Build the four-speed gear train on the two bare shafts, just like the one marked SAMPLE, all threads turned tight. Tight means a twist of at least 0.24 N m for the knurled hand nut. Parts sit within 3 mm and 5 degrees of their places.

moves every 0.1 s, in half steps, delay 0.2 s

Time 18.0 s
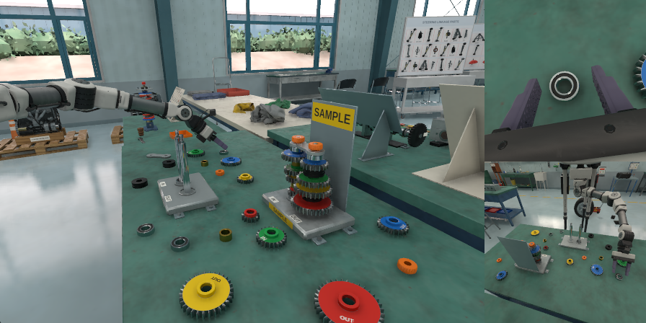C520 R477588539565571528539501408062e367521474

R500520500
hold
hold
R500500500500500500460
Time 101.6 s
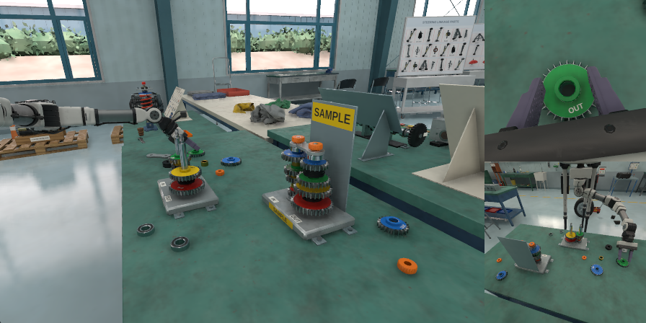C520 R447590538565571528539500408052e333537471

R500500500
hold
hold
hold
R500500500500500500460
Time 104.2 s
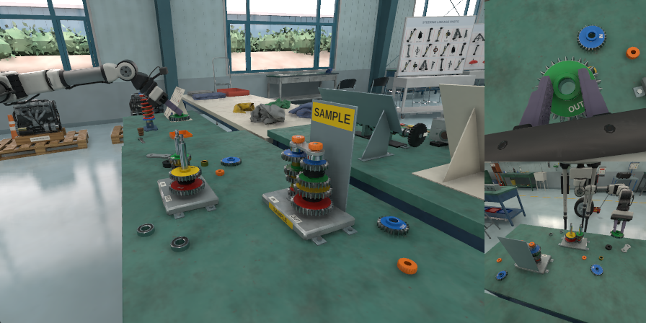C520 R440545510566571524535500406032e315512467

hold
hold
hold
R498496499
R499494497
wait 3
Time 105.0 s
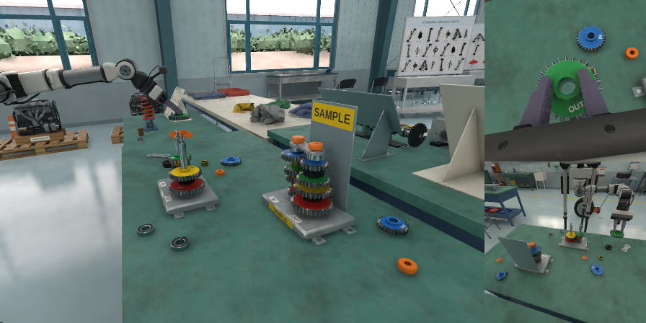C520 R440544510566571524534500406032e314512467

B500498500
B500494500
R500498500 B500489500
B500483500
B500477501
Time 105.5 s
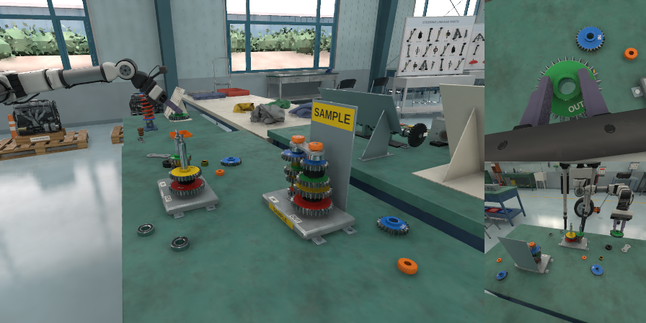C520 R440544509566571524534500406032e315512466

B499471501
B499467500
B499463500
B499460500
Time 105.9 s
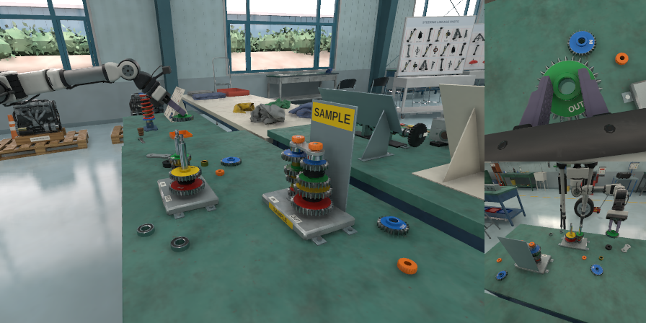C520 R445544503566571524535500406032e320512460

B499457501
B499456501
B499455501
B499456500
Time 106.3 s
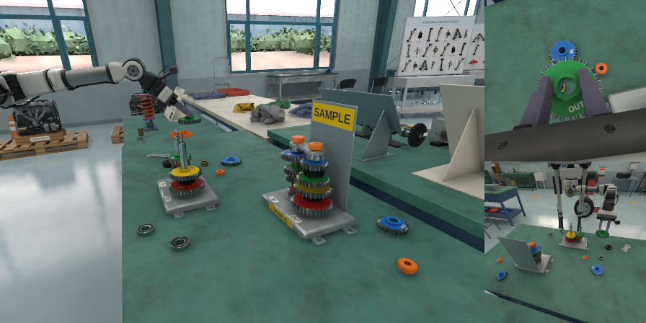C520 R455544489566571524535500406032e329512447

B499457500
B499459500
B499462501
B500465501
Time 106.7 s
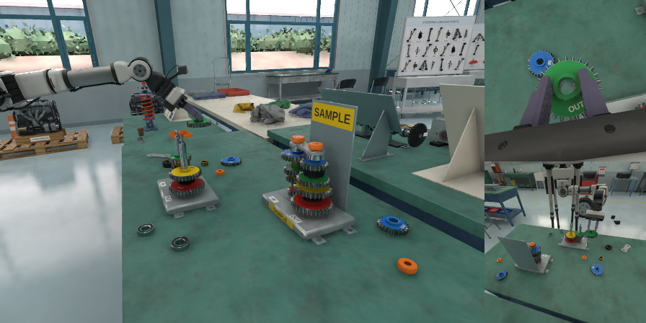C520 R465544475566571525535500406032e340512432

B500470500
B500475500
B499480500
B499486500
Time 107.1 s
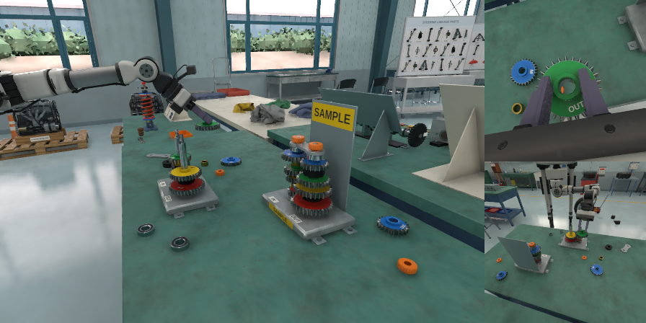C520 R474544463566571525535500406032e349512420

B500492500
hold
hold
hold
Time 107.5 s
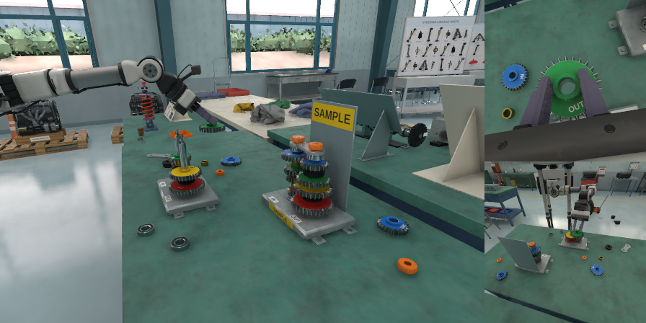C520 R477544458566571525535500406032e352512415

hold
hold
hold
R486480486
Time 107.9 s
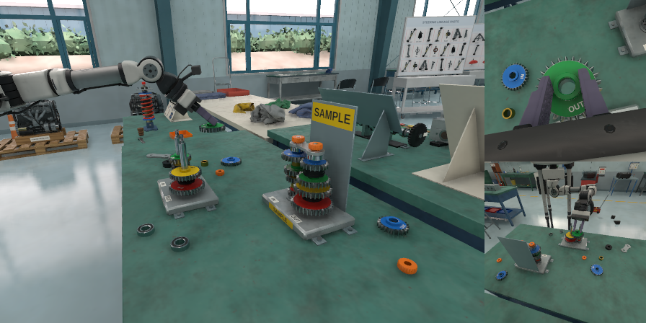C520 R477544459566571525535500406032e352512415

R469462469
R450448451
R437446440500498500500
R422458439500496500500
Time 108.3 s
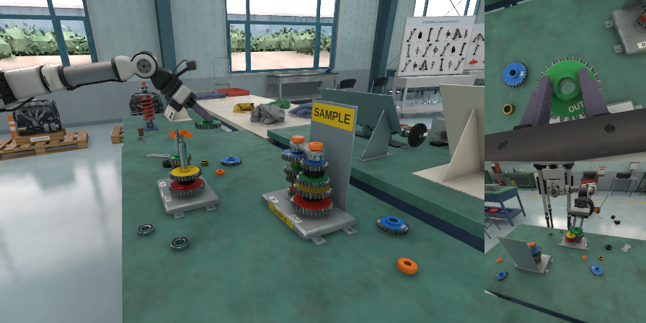C520 R474540455566571525535500406032e349510414

R413474442500494500500
R404494449
R404508460500498500500
R421518471
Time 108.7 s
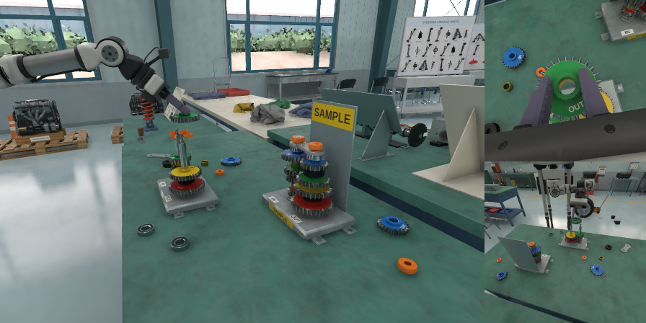C520 R460533444566571527538500407032e335506404

R446522478
R473516486
hold
hold
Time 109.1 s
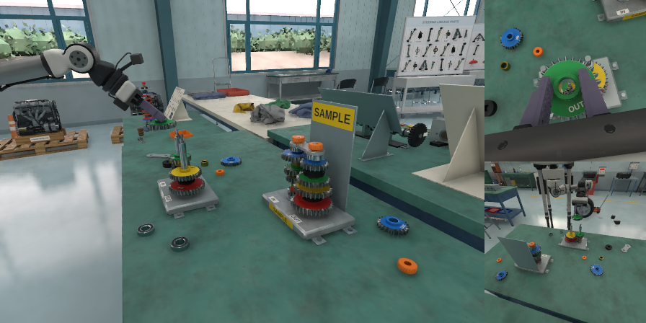C520 R443537437565571527539500408032e321511391

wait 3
R497498501
hold
R497498501
hold
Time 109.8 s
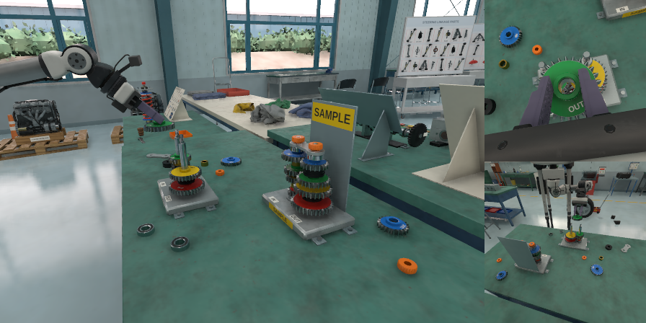C520 R443537437565571527538500408032e320512390

hold
R519498494501504498500
R542498490501508498500
R556500487500510500500
R556502487500510500500
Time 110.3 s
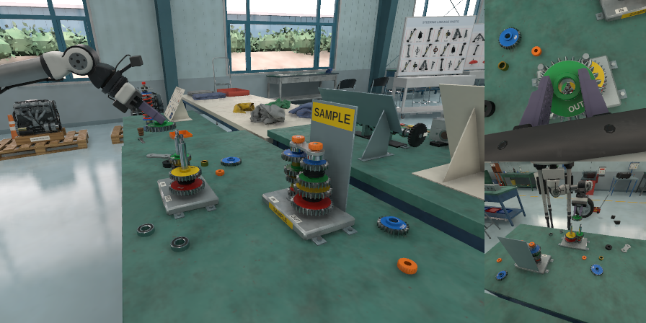C520 R445537436566570526537500407032e321512391

R547510488500508500500
R538520491500506500500
R522534493500504500500
R510542497
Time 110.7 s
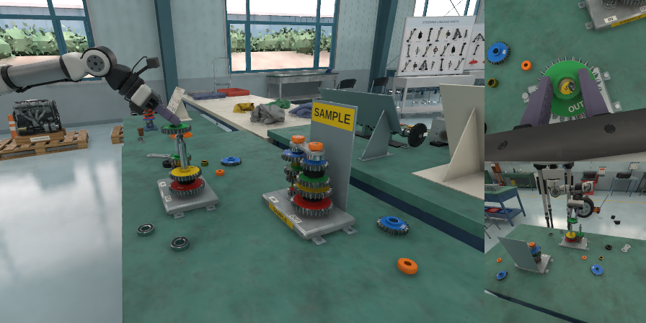C520 R456539434567571522531500405032e328511399

R500544500
R498544499
R498558499501500498500
R498570499
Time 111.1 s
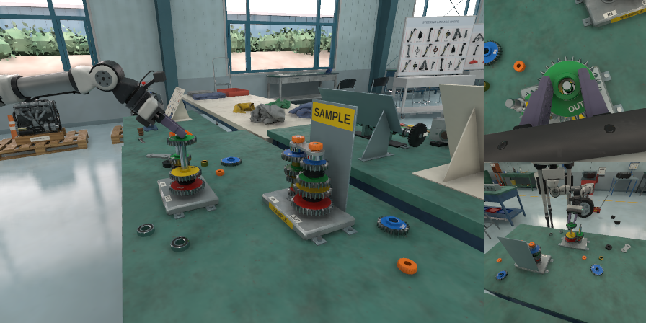C520 R458548433567571521530500404032e330515401

R497562501
R497544501
R497532501
R500526500
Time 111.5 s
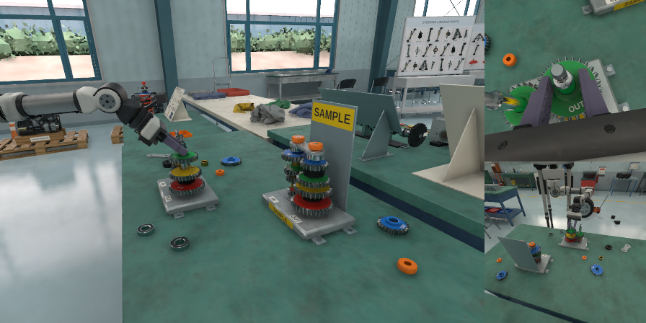C520 R458561433568570521529500404032e329522400

R498516499
hold
hold
hold
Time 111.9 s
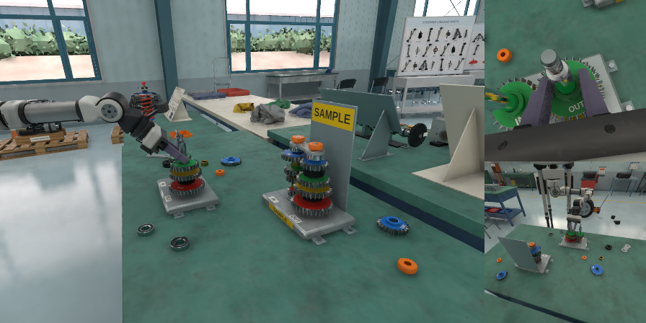C520 R458566433568570521529500404032e330526400

R499500502500500500536
hold
hold
hold
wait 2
